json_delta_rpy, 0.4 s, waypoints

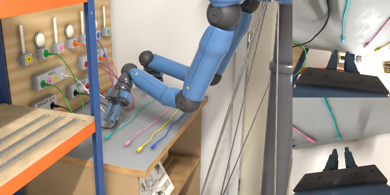R 534 -350 79, 0 -71 -71, 100 0 0, 24. L 528 212 79, 10 70 -71, -99 14 0, 24. Base. Camera -216 1583 690, 37 -87 -32, -92 -39 -2

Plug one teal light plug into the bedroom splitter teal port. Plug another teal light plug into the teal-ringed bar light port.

{"right": {"position": {"x": -1.7, "y": -22.0, "z": -59.7}, "rotation": {"roll": -0.3, "pitch": 0.4, "yaw": 0.0}}, "left": {"position": {"x": 3.6, "y": 20.0, "z": -58.8}, "rotation": {"roll": -0.1, "pitch": -0.6, "yaw": 0.6}}, "base": {"forward": 0.1, "left": 0.0, "turn_left": 0.0}}
